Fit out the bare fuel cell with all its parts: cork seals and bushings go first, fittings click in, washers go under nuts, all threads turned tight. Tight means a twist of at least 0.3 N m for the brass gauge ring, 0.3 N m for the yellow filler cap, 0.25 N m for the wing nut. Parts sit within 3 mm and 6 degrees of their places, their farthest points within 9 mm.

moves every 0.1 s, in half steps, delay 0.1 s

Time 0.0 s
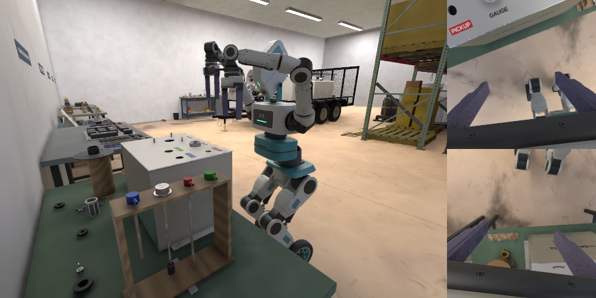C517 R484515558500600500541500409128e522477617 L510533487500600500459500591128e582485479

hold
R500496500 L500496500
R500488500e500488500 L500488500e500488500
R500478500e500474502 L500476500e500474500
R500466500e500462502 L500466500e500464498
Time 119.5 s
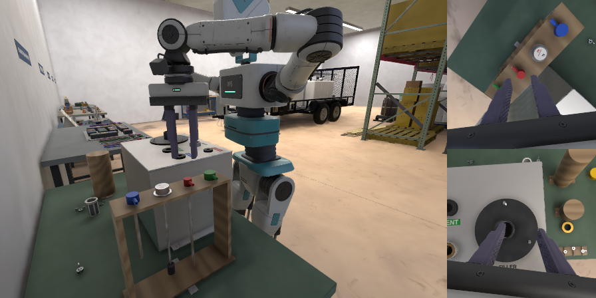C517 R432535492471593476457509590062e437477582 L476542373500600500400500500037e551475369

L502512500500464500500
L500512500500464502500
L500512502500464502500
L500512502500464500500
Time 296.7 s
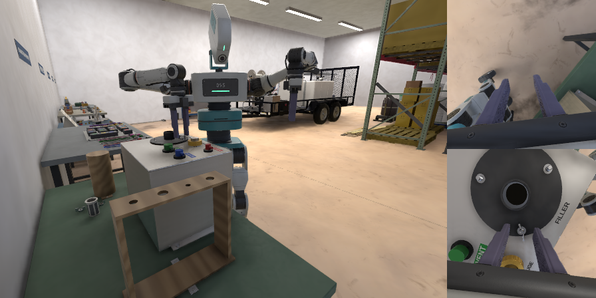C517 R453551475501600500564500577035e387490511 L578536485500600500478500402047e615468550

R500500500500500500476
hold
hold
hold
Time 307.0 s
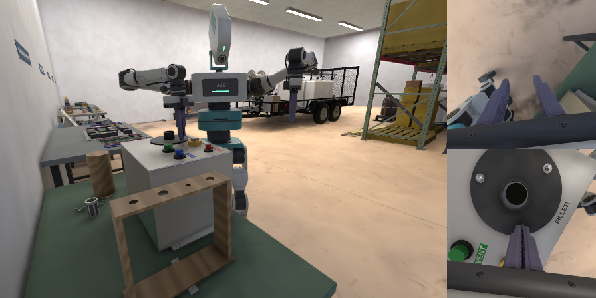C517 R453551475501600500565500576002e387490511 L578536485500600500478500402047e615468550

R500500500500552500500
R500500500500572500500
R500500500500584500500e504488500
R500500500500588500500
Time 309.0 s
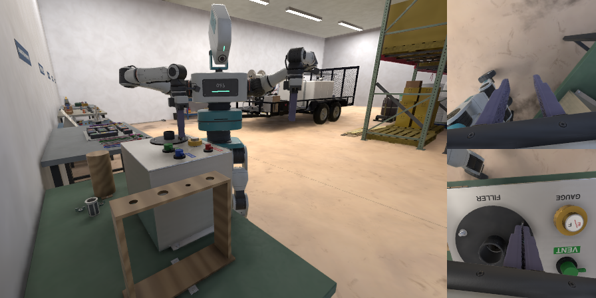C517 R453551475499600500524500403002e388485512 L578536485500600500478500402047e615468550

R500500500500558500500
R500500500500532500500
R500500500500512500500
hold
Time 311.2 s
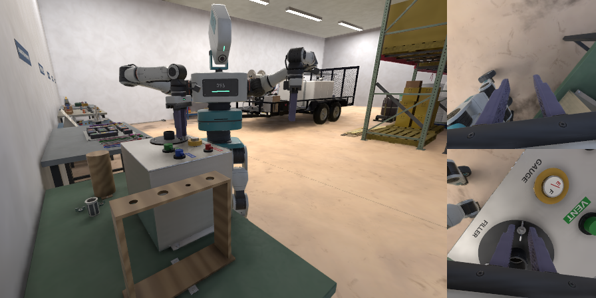C517 R453550475499600500463500407026e388484512 L578536485500600500478500402047e615468550

R494448499500502500500e499474508
R483438494500506500507
R456442485500514500500
R427458476500520500500
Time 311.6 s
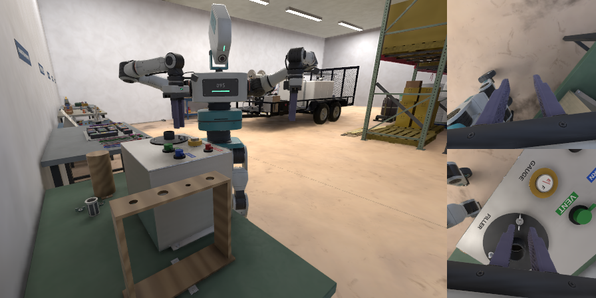C517 R449538473499600500458500409026e387480514 L578536485500600500478500402047e615468550

R408480472500524500500
R402496471500528500500
R400508469500528500500
R400516469500528500500
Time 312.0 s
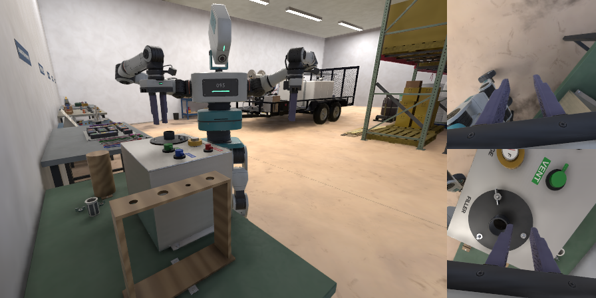C517 R428536467500600500441500419033e378482521 L578536485500600500478500402047e615468550

R402520469500528502500e477508525
R404520470500526502500
R404522470498526502500
R402528473498526502500
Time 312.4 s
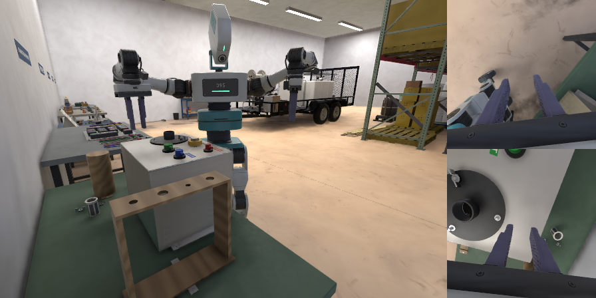C517 R407541460500600500426500433033e374485526 L578536485500600500478500402047e615468550

R405532474498528500500
R407538478500528500500
R411548482500528502500
R420560485498528502500
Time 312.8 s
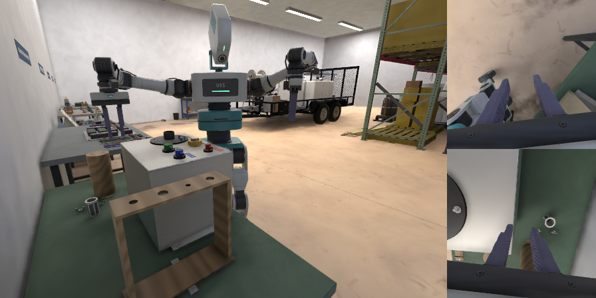C517 R386549455500600501413501450033e371489528 L578536485500600500478500402047e615468550

R431572494498528502500
R438582503498528500500
R449588508498528500500
R455592511500528500500
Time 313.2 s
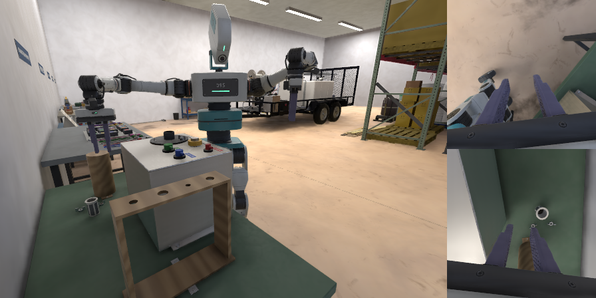C517 R373566455500600500405500470033e369495530 L578536485500600500478500402047e615468550

R459594515500528500500e495522509
R462594516498528502500e495518507
R464592520498528502500
R464594522500528500500
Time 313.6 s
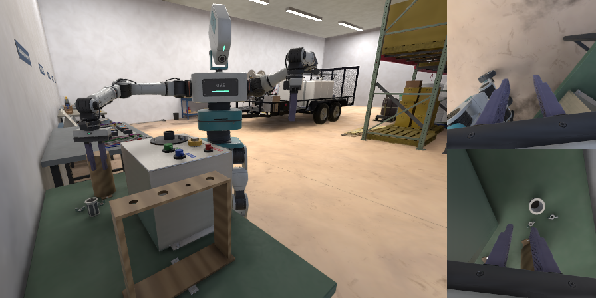C517 R364587458500600500400500491033e368500531 L578536485500600500478500402047e615468550

R466596524500526500500
R470594521498526500500
R472590521498526500500
R474582519498522500500
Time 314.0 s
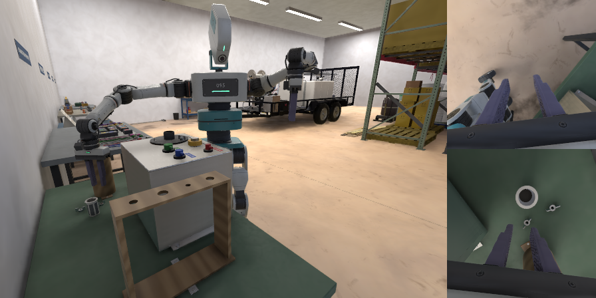C517 R357608463500600500401500511033e369508530 L578536485500600500478500402047e615468550

R481564512500516500500
R487542508500512500500
R494520503
hold
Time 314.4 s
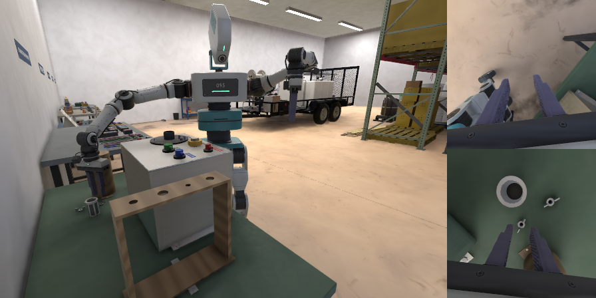C517 R354618465500600500402500521033e372513528 L578536485500600500478500402047e615468550

hold
hold
hold
R500510500500502500500
R502522500500504500500
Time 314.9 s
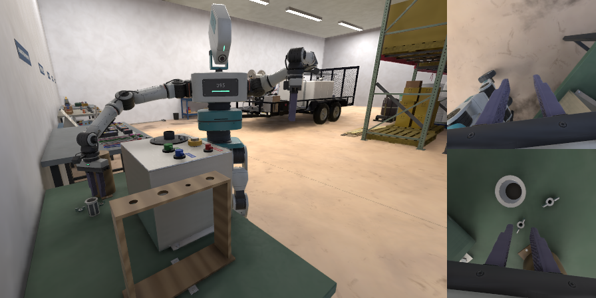C517 R354619465500600500402500521033e372514528 L578536485500600500478500402047e615468550

R504532500500504500500
R502534500500504502500
R502532500500504500500
R502526500
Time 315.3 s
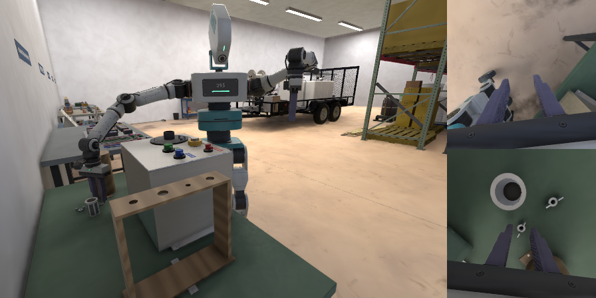C517 R355626465500600500403500524033e375518526 L578536485500600500478500402047e615468550

R500524500
R498520500
R500512500
hold
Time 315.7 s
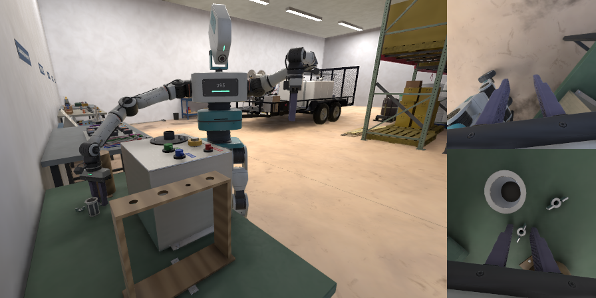C517 R355630465500600500403500524033e377521524 L578536485500600500478500402047e615468550

hold
R498500500500500502467
hold
hold
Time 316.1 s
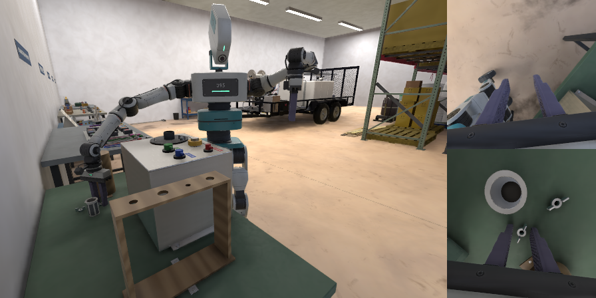C517 R355630465499600500403499524025e377521524 L578536485500600500478500402047e615468550

hold
hold
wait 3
R500482500
R500464500
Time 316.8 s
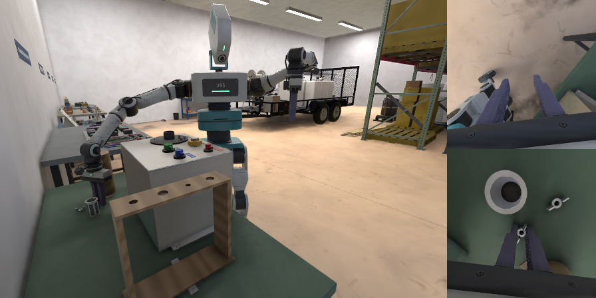C517 R355629465499600500403499524016e376520525 L578536485500600500478500402047e615468550

R502444498500498500500
R504430498500494498500
R508412495500486498500
R511400493500478500500
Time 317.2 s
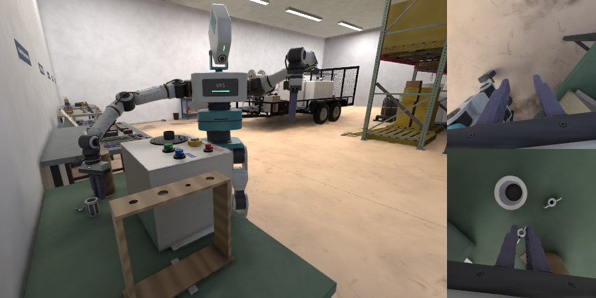C517 R355616465500600500402500521016e370511530 L578536485500600500478500402047e615468550

R516392496500472500500
R518392500502468500500e481456526
R521396504502466500500e483462526
R523400508502464500500e487472528
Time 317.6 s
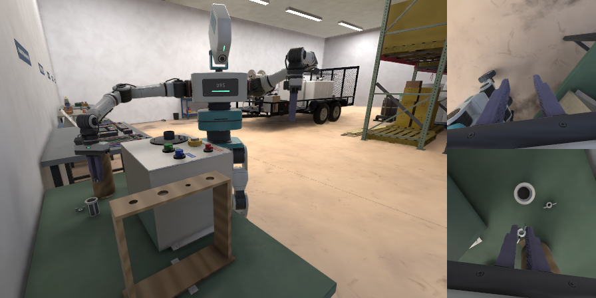C517 R359593464499600499400499499016e365501537 L578536485500600500478500402047e615468550

R525402511502464498500e489478525
R528402513502462498500
R528406515502462500500
R528410517500464500500
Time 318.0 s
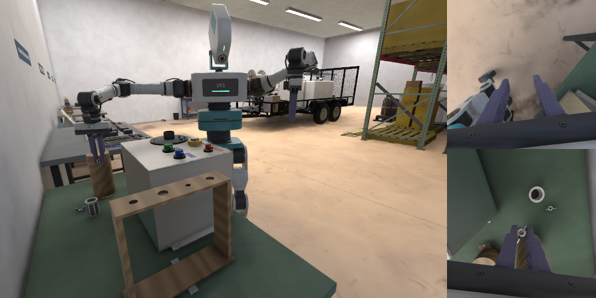C517 R364571467500600499404500471016e362497543 L578536485500600500478500402047e615468550

R530418519500464500500
R532426521502464500500
R539438522502464500500
R547448523502462500500
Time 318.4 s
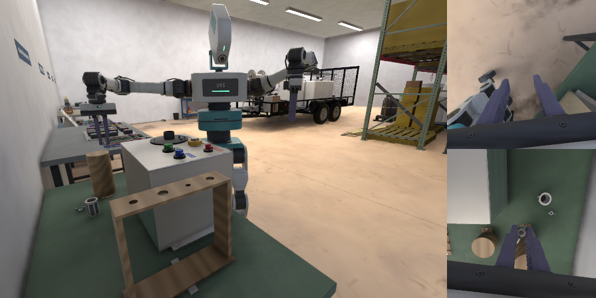C517 R371554471500600499416499446016e361495546 L578536485500600500478500402047e615468550

R555460526502462500500
R562472529502464500500
R568480533500464498500
R572484534500464498500
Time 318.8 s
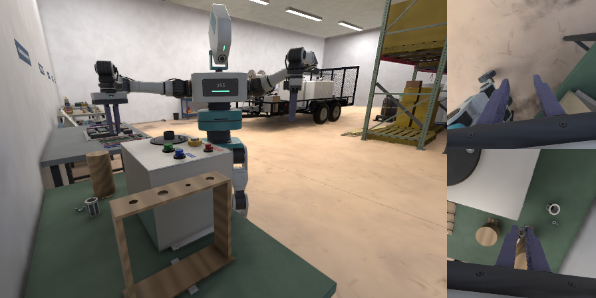C517 R383546477499600499434499424016e361495548 L578536485500600500478500402047e615468550

R572486536502464500500
R574490536502462500500
R574492534502462498500e505488491
R574494536502464498500
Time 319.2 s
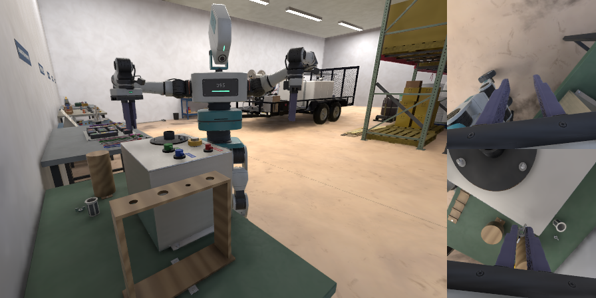C517 R399543485499600499458499409016e361494547 L578536485500600500478500402047e615468550

R572496536500464498500
R572500536500464500500
R574504536502462500500
R576508534502464500500
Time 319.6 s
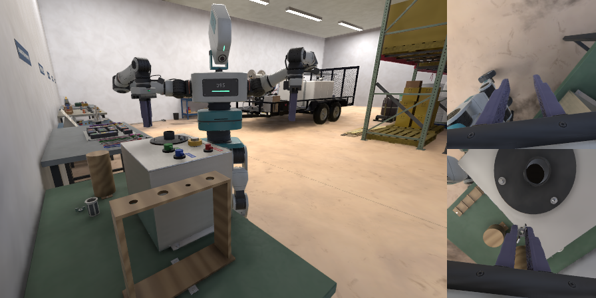C517 R415542493499600499485499401016e363492543 L578536485500600500478500402047e615468550

R579518527502466498500
R577524522500468498500e520484462
R560522515500474498500e519486468
R541518510500484498500e515490476
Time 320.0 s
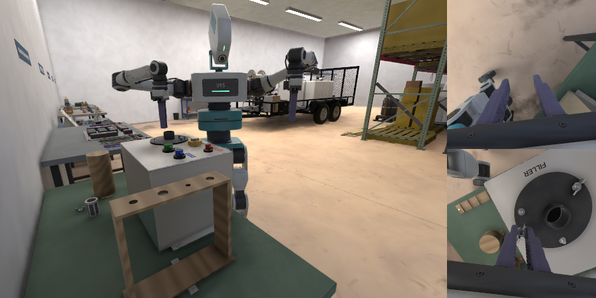C517 R432546499499600499510499401016e367488535 L578536485500600500478500402047e615468550

R521510504500492498500e509498487
L500500500
R500500500
hold
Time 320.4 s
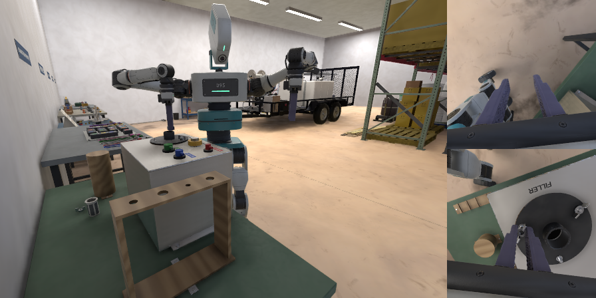C517 R435548500500600499516499401016e368488533 L578536485500600500478500402047e615468550

R500502500
R500508498502500500500
R498514498
R498516498
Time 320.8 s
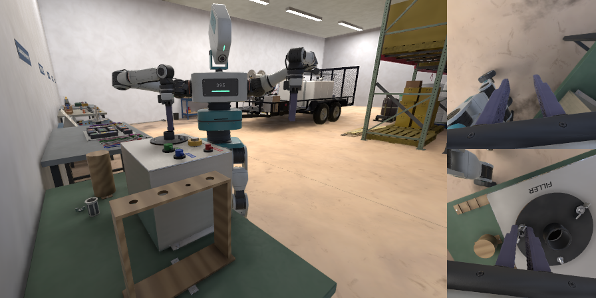C517 R435550500500600500516500401016e368489533 L578536485500600500478500402047e615468550

R500516498
R500516500
R500516500
hold
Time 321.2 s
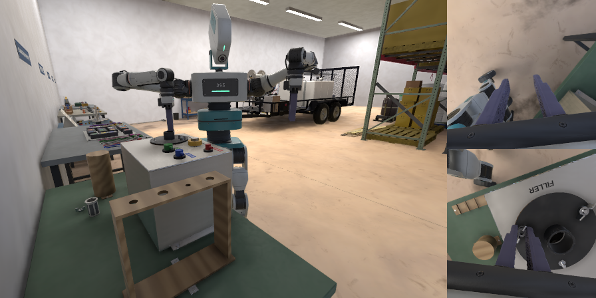C517 R435553499501600500516500401016e368490533 L578536485500600500478500402047e615468550

R498504500500500502500
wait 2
R498504500500524502500
R498504500500550502500
R498504500500574502500
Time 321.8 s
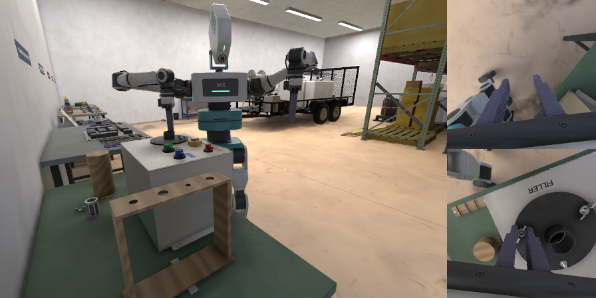C517 R435553499500600500504500400016e368490533 L578536485500600500478500402047e615468550

R498504500500592502500e502494498
R498504500500602502500
R498504500500604500500
R498504500502604500500
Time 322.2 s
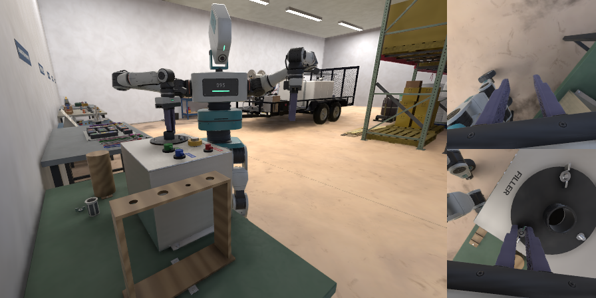C517 R435553499500600499440499420016e368490533 L578536485500600500478500402047e615468550

R498504500502604500500e502494500
R498504500502604500500
R498504500502602500500
R498504500502602500500
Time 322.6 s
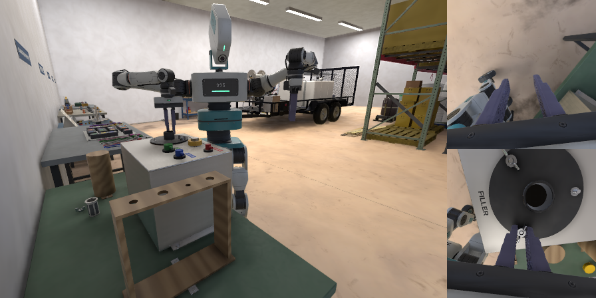C517 R435553499500600500401500484016e368489533 L578536485500600500478500402047e615468550

R498504500500604500500e500494502
R498504500500604500500
R498504500500604500500
R498504500500604500500
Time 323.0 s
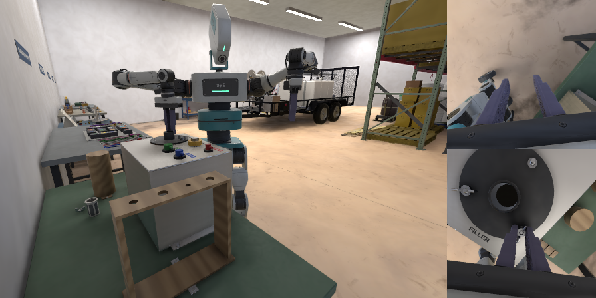C517 R435553499500600500418500557016e368488533 L578536485500600500478500402047e615468550

R498504500500604498500e500496504
R498504500500604498500
R498504500500600500500
R498504500500584500500
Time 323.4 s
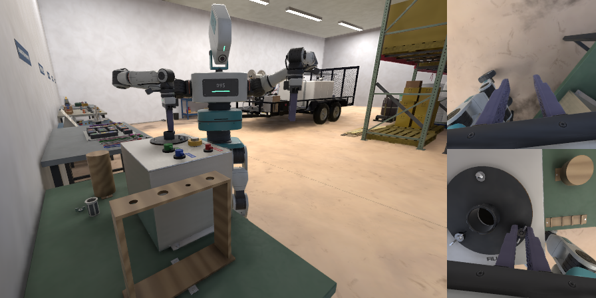C517 R435553499500600500480500598016e368487533 L578536485500600500478500402047e615468550

R498504500500564500500
R498504500500536500500
hold
hold
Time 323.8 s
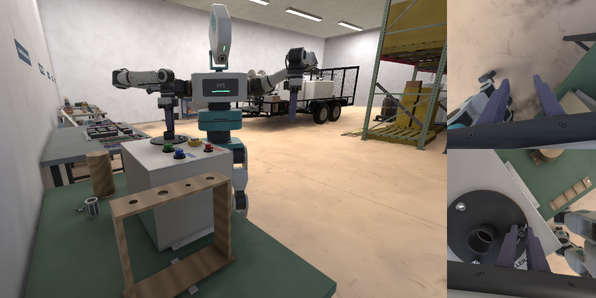C517 R435553499500600500518500598016e368487533 L578536485500600500478500402047e615468550

R498504500500502500529
hold
hold
hold
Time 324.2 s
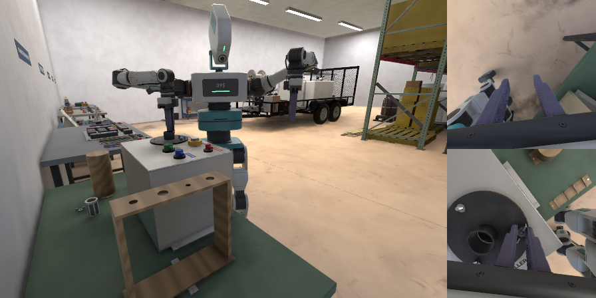C517 R435553500500600500519500598024e368487533 L578536485500600500478500402047e615468550

hold
hold
hold
R500494500
R500488500
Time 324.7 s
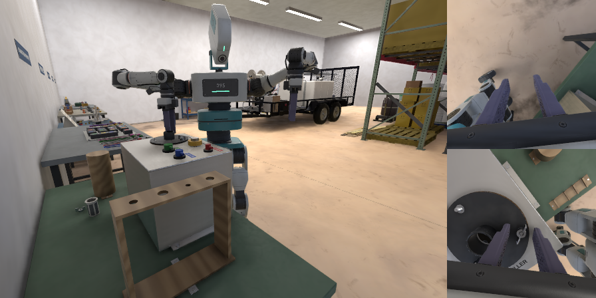C517 R435554500500600500519500598045e368487533 L578536485500600500478500402047e615468550

R502484500
R502486500500496500500
R500492498500476500500e504488500
R498498498500452500500e502496500
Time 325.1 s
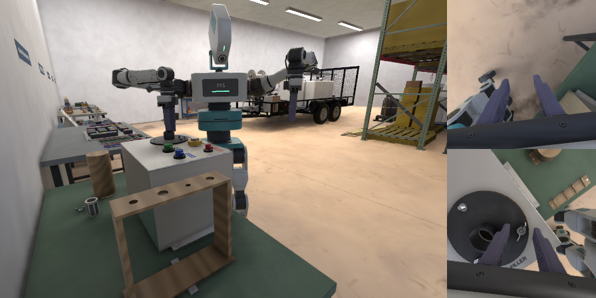C517 R435551499500600500515500599045e368486533 L578536485500600500478500402047e615468550

R500500500500426500500
R500502502500408500500
R500500500500400500500
R500500500500396500500e500498500
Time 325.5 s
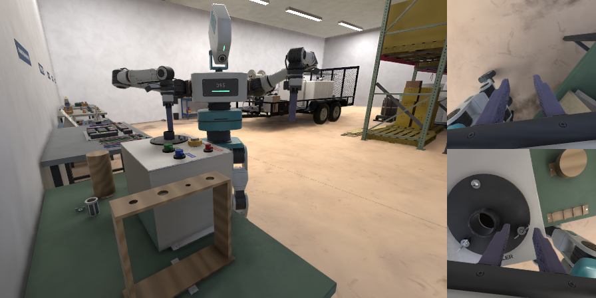C517 R435551499500600500458500591045e368487533 L578536485500600500478500402047e615468550

R500500500500396500500
R500500500500398500500
R500500500500398500500
R500500498500396500500
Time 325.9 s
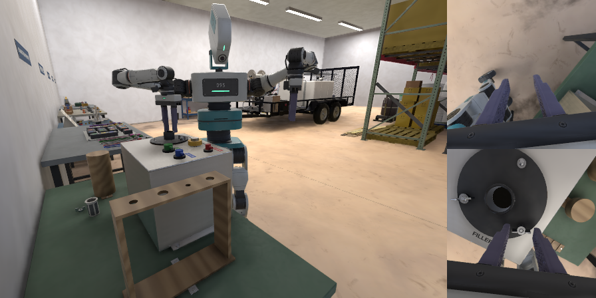C517 R435551499500600500407500536045e368488533 L578536485500600500478500402047e615468550

R500500500500396500500e498500502
R500500500500398500500
R500500500500398500500
R500500500500398500500
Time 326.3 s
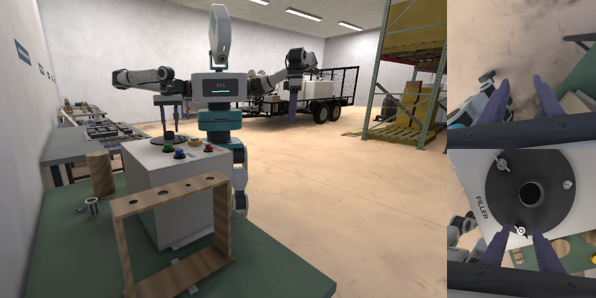C517 R435551499499600500408499460045e368488533 L578536485500600500478500402047e615468550

R500500500500398500500e496502502
R500500500500396500500
R500500500500396500500
R500502500500398500500
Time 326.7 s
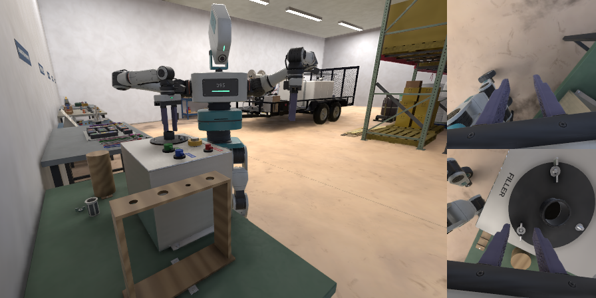C517 R435551499500600499462499407045e368489533 L578536485500600500478500402047e615468550

R500502500500398500500e498500502
R500500500500396500500
R500498500500396500500
R500500500502398500500
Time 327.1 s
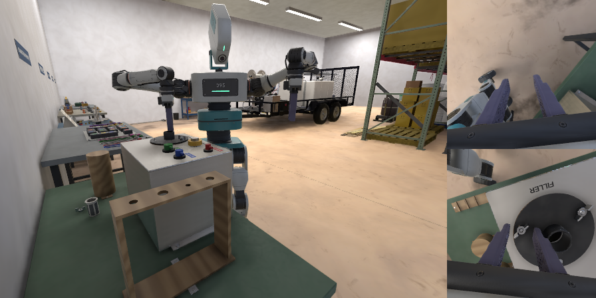C517 R435551499500600499538499407045e368490533 L578536485500600500478500402047e615468550

R500500500500398500500
R500500500500398500500e500500500
R500500500500396500500
R500500500500396500500
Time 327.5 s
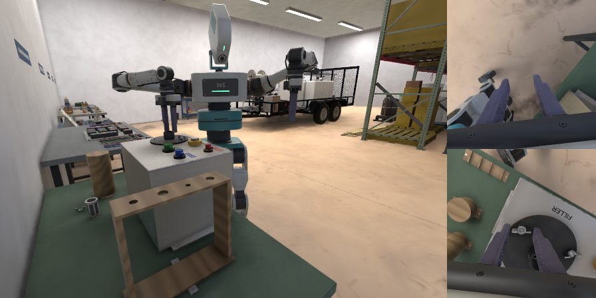C517 R435551499501600500592500460045e368491533 L578536485500600500478500402047e615468550

R500500500500398500500
R500500500500398500500e502500498
R500500500500396500500
R500500500500400500500
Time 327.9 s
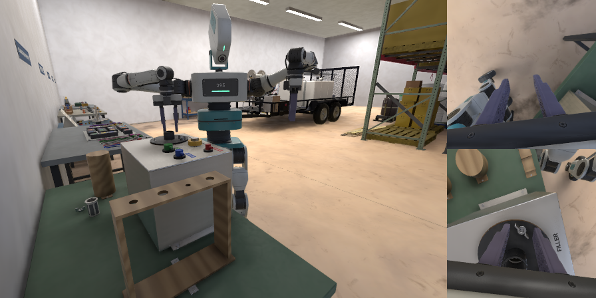C517 R435551499501600500593499535045e368492532 L578536485500600500478500402047e615468550

R500500500500416502500
R500500500498438500500e502496500
R500500500498466500500
hold
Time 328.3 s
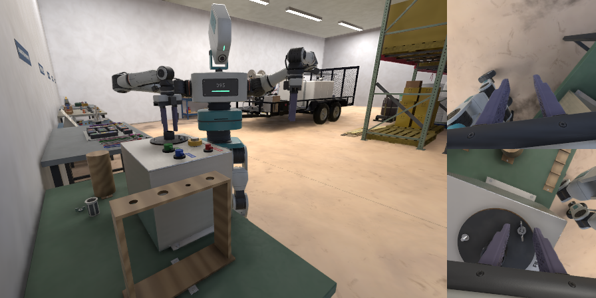C517 R435551499500600500560500580045e368492532 L578536485500600500478500402047e615468550

hold
R500500500500500500460
R500500500500500500460
R500500500500500500460
hold
